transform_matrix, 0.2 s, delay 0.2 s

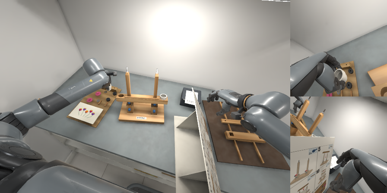R 556 -187 215, 14 9 -99, 85 49 17, 56, tips 17 10 123, 27 82 124, 6 83 124, -16 83 121. L 586 409 154, -5 -1 -100, -90 -43 5, 33, tips 16 -21 123, 26 -70 125, 6 -71 124, -14 -43 56. Base. Head 17 49. Camera 125 23 685, 63 20 -75, 30 -95 0
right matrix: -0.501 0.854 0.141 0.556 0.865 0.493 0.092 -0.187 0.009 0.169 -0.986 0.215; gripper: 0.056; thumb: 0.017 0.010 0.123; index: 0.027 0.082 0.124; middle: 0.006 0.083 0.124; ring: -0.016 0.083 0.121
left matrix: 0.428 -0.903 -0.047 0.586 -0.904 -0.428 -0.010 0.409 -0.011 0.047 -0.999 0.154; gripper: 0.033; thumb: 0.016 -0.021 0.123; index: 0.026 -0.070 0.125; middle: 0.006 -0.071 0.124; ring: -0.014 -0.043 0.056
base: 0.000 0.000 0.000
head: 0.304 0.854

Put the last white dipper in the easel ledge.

right matrix: -0.501 0.854 0.142 0.556 0.865 0.493 0.092 -0.187 0.009 0.169 -0.986 0.215
left matrix: 0.402 -0.901 -0.162 0.562 -0.915 -0.402 -0.033 0.331 -0.036 0.161 -0.986 0.199; gripper: 0.018; thumb: 0.017 -0.031 0.121; index: 0.026 -0.065 0.124; middle: 0.006 -0.066 0.123; ring: -0.013 -0.042 0.056
head: 0.306 0.853
